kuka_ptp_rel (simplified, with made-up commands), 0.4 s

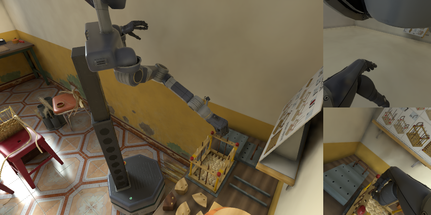R joints -39 64 111 94 -29 -28 -37, 520 -391 207, 20 -13 -97, 65 -73 23, 9, tips 15 31 124, 16 59 126, 4 51 122, -10 41 66, -21 39 59. L joints 91 33 6 135 118 -94 -41, 280 318 600, 89 -2 -45, -35 58 -73, 96, tips 15 12 123, 21 -106 124, 4 -106 125, -13 -107 122, -28 -104 102. Torso joints 764. Base. Camera -6 -992 980, 23 76 -62, 95 -32 -5

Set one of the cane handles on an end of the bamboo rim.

R: PTP_REL {A1 0.03, A2 2.16, A3 -0.90, A4 1.93, A5 -2.13, A6 -1.40, A7 0.04}
R: GRIP(9.2)
